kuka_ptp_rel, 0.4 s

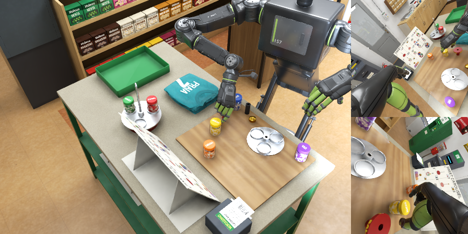R joints 79 41 -93 123 -143 72 -135, 462 -95 936, 22 -26 -94, 77 64 1, 41, tips 15 8 125, 15 85 126, 6 44 74, -10 40 66, -21 39 60. L joints 94 61 -56 99 98 -90 1, 466 272 1202, -1 0 -100, -77 64 1, 96, tips 15 12 123, 21 -106 124, 4 -106 125, -13 -107 122, -28 -104 102. Torso joints 439. Base. Camera 1315 395 1955, -51 -46 -73, -62 78 -6

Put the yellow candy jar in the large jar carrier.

R: PTP_REL {A1 -0.07, A2 0.28, A3 -0.12, A4 -1.78, A5 0.35, A6 -1.64, A7 -1.40}
R: GRIP(41.4)
